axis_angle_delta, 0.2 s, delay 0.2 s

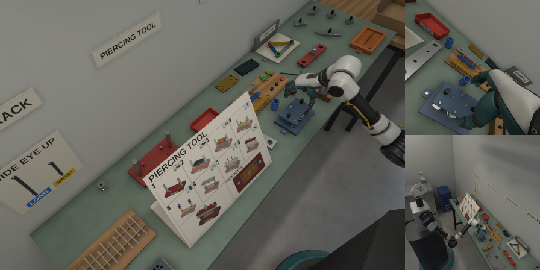R 538 -405 100, -1 0 -100, 100 -9 -1, 81, tips 15 -2 124, 24 95 125, 6 95 125, -10 40 66, -22 39 59. Base. Camera 397 401 917, 35 -46 -82, -82 -58 -2

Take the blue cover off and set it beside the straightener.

position: -0.2 0.5 -0.2; rotation: 0.47 0.20 -0.86 0.8; thumb: 0.0 0.0 0.0; index: 0.0 0.0 0.0; middle: 0.0 0.0 0.0; ring: 0.0 0.0 0.0; little: 0.0 0.0 0.0
base: 0.0 0.0 0.0
